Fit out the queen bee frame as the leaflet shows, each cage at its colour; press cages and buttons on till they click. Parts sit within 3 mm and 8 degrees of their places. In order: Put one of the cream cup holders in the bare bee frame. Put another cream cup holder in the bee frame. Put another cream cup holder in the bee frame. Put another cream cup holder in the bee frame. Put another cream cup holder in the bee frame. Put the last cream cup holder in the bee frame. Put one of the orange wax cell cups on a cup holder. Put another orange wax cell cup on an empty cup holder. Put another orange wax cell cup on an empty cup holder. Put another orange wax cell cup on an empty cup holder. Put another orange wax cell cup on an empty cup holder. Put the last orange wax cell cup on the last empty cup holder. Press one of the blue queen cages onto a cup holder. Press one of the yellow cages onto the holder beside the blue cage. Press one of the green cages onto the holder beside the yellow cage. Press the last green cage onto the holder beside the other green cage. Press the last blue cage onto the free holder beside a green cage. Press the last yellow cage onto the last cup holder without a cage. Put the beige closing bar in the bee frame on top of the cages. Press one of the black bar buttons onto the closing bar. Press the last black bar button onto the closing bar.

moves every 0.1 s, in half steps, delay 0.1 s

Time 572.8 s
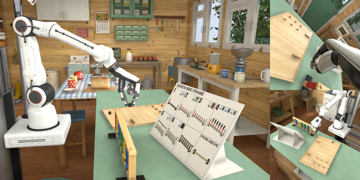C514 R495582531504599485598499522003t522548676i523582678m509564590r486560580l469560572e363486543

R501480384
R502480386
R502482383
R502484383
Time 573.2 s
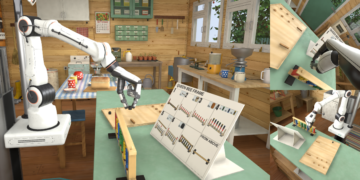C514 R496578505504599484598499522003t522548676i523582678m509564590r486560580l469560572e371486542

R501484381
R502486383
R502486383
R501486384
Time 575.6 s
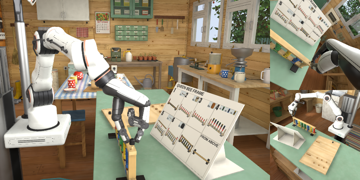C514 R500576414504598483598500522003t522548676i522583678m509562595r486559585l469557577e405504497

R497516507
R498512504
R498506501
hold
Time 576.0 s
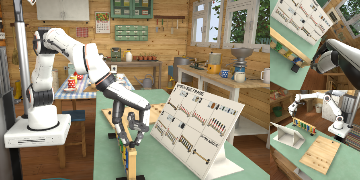C514 R500579414503598483598501522003t522548676i522583678m509562597r486559586l470557578e405504497

hold
R497498502
Rt500505499i500495499
R497502502t500507499i501493498m500501497r500500498l500500498
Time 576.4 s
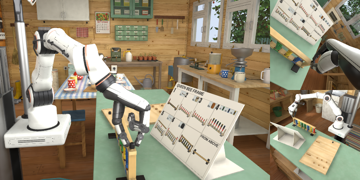C514 R500579414503598482598501522003t522548676i522583678m509562597r486559586l470557578e405504497

R497506502i501492498m500500496r500501496l500501497
R497508502t501508498m500500496l500501497
R497508502i501492498m500500496r499501497l500501497
R497506502r499501497l500501498
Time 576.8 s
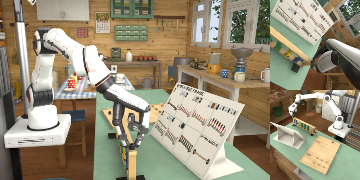C514 R500580414503598482598500522002t521549676i522582678m509563593r486560582l469558574e405504497

R497506502t501509498i502490497m500501497
R498506501t501511497i502489496
Rt501513496i502487495r500501499
R497506502t501515495i502486495
Rt501517495i502485495
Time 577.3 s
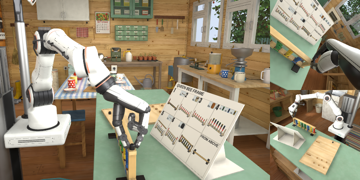C514 R500581414504598482598500522002t522549676i523581678m510564589r486561580l469559573e405504497

Ri503484495
R497500502t502517495
R498496501
R498496501
Rt501512497i501489496l501500499
Rt500507498i500493498
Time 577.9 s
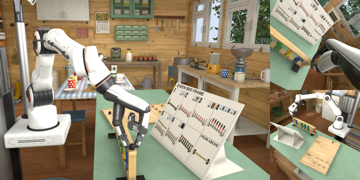C514 R500581414503598483598501522003t522549677i523582678m510564589r486561579l469559572e405504497

R497498502
hold
R497496502
hold
R498494501
Rt500509498i501490497
R497496502t501511497i502488496
Rt501513496i502487496
Rt501511497i502490497
Rt500503499i500497499
Rt500499500i500501500
Rt500498500
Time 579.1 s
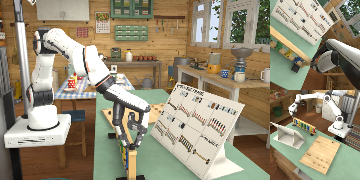C514 R500580414503598483598501522003t522549677i523583679m510564589r486561579l469559572e405504497

Rt500498500i500502500
Rt500497500i499502500
R497498502t500494500i499507499m500499502r500499502l500499502
R498484504t500494500i499508499m500501506
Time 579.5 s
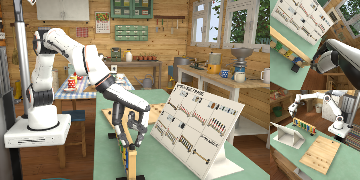C514 R500580414503598482598501522008t522545677i522585679m510564589r486561579l469559572e405504497

R496470509500498500500m500499506r500497508l500499506
R492460529500494500500m499499510r500498506l502496506
R485460552503490501500m499499508r500496506l501498508
R479466577503486501500i500499500m499502505r500498505
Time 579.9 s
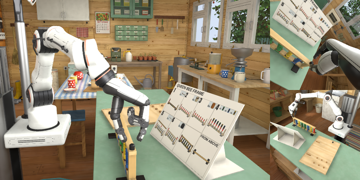C514 R499573418504598483597500525016t522541677i522593678m509562599r486558587l469556579e402501501

R475474596504482502500m500500503l500501504
R472482607504478502500m500500503r500500503
R472490610506478501500m500499504r500501502l501500502
R472496610507478503500r500501502
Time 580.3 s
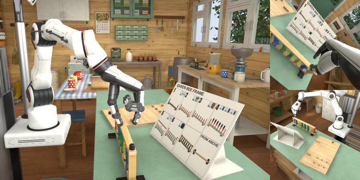C514 R494569439506599485592500538016t522540677i522593678m509562604r486556592l469556584e395493514

R472498610507478503500t500501500r500501502
R474502610507478503500
R474504610505478504500
R474506610505478504500
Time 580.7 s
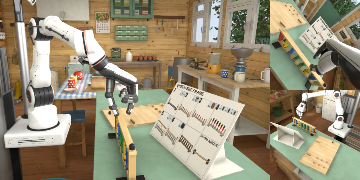C514 R489569463507599488585500553015t522541677i522592678m509562606r486557594l470556585e387488526

R473508611507478503500
R473510609508478505500
R474510610508478505500
R474512610505478504500
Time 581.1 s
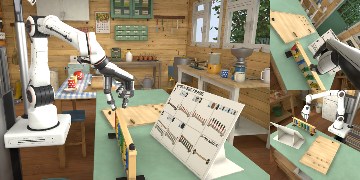C514 R483571486507599491575501566015t522541677i522592678m509562606r486557594l470556585e379486535

R474514610505480504500
R474516610505478504500
R474518610507478503500
R474518610507478503500
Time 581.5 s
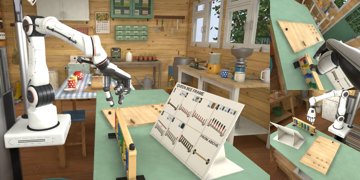C514 R478574510506600493564501577015t522541677i522592678m509562606r486557594l470556585e371486542

R476520609505480504500
R475522607504480502500
R475524607504478502500
R475526607505478504500
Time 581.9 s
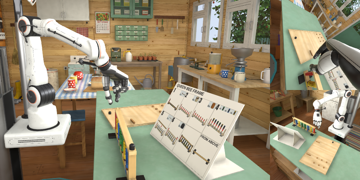C514 R473578533505600496551501586015t522541677i522592678m509562606r486557594l470556585e364486544

R475528607507480503500
R474530606506480501500
R474532606504480502500
R477538606504480502500
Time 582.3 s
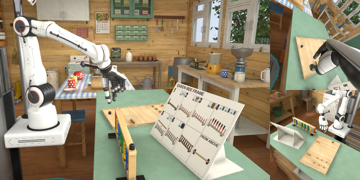C514 R467585556502600497537501593015t522541677i522592678m509562606r486557594l470556585e361487543

R476542602506482501500
R476548597506482501500
R478552589506484501500
R482552570506488501500
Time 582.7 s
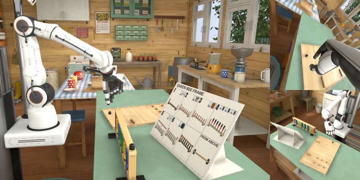C514 R463594577500600498523501597015t522541677i522592678m509562606r486557594l470556585e366486540

R487552551503492501500
R492542529
R494530513503498498500
R496518505
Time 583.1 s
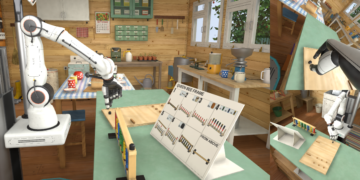C514 R460604586499600499518501598015t522541677i522592678m509562606r486557594l470556585e372486541

R499508503
hold
hold
hold
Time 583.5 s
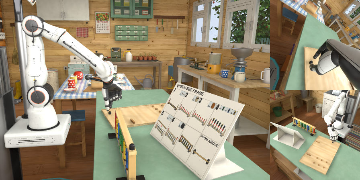C514 R460606586500600500517500598015t522541677i522592678m509562606r486557594l470556585e373486541

R500514504
R503526508501500502500
R501530509
R499524506
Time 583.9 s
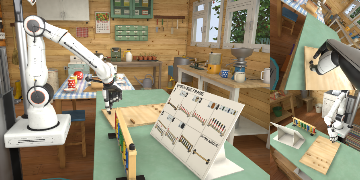C514 R461609587499600501517500598015t522541677i522592678m509562606r486557594l470556585e377486542

R498520504499500498500
R498514501
hold
R497502502
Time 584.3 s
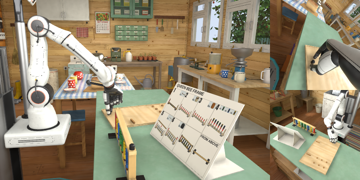C514 R461613588499600500517500598015t522541677i522592678m509562606r486557594l470556585e379486542

hold
Ri499500500
Rt499502500i499498500
R498500501t500504500i500496500
Rt500505500
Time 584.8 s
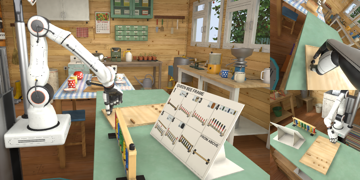C514 R461613588499600500517500598012t521543677i521591678m509562606r486557594l470556585e379486542

R498500501t500504500i501495500
Rt500504500i501496500
Rt500504500i500495500
Rt500504500i500495500
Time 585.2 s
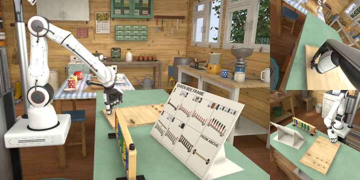C514 R461613588499600500517500598004t522548677i523586678m509562606r486557594l470556585e379486542

R498500501500502500500t500499500i500498500
R498498501t500503499i500497499m500500499r500500499l500500499
R497488499t501507498i501494498m500499495r500500496l500500496
R500474496500502500500t501509498l501501496
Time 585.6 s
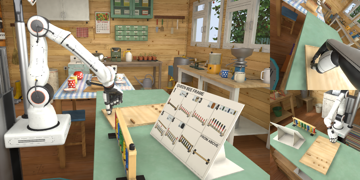C514 R461612588499600500518500598003t522548677i522584678m509562604r486557592l469556583e378486542

R503460479500510500500i501494498m500500495r500500496l501501496
R509448461500518500500i501493498m500500495r500500496l501501496
R514444439500524500500r500500496
R518440423498530501500m500500496r500501496l500501497
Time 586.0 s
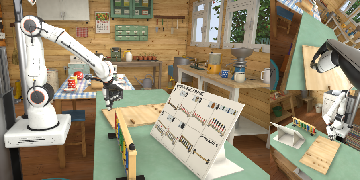C514 R463601579500600501530499595002t522549677i523584678m509562598r486557587l470557578e368486541

R520442415498536501500m500500496r500501496l500501497
R522444411497538502500
R522450411496536500500m500500496r500501496l500501497
R521452409496536500500m500500496l500501497
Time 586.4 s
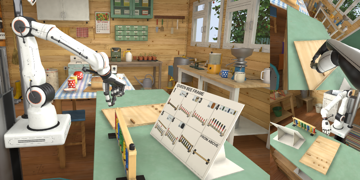C514 R468589560500600502555499584002t522549677i523584678m509562594r486558582l469558575e359487543

R520454407497538502500
R522456406497538502500m500501497r499502499
R522460406496538500500
R522464406496538500500
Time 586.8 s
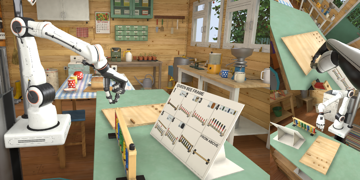C514 R474580539500600502576499565003t522549677i523584678m509563589r486560580l469559573e357488547

R521470409496536500500m500501499r500502499
R520474412497536499500
R518482423497532499500
R514494435496528500500
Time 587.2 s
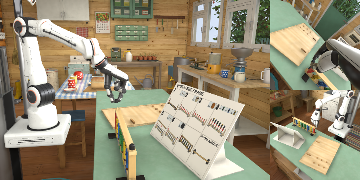C514 R478574521500600502590499543003t522549677i523584678m509564589r486561579l469559572e360487548

R509506457496518500500
R505512478496510498500
R502512492
hold
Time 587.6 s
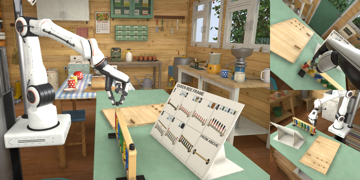C514 R480576514500600501594500534003t522549677i523584678m509564589r486561579l469559572e362487547

R497502502
hold
hold
hold
R498506501498500501500
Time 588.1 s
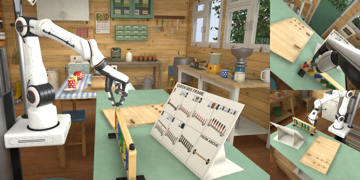C514 R480576514500600500594500534003t522549677i523584678m509564589r486561579l469559572e362487547

R501512502499500503500
R499516503
R498512501
R497506502
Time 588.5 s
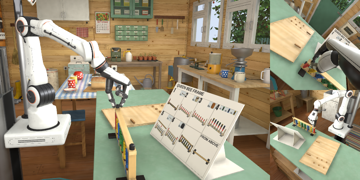C514 R480579514499600500594501534003t522549677i523584678m509564589r486561579l469559572e363487546

hold
hold
hold
R498504501t501512496i501489496m500500501r499500501
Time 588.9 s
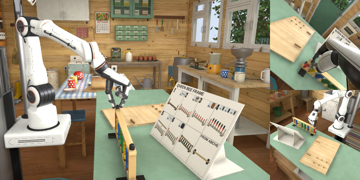C514 R480579514499600500594501534003t522549677i523584678m509564589r486561579l469559572e363487546

R498510501t501517495i502484495
R497510502t502518494r499500500
R497506502i503484495r500500499
R498506501
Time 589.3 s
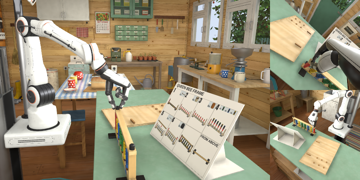C514 R480581514499600500594501534002t521550676i522583678m509564589r485561580l469559572e364487546

R498506501t502517495
R499506503
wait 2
R497500502
R497496502
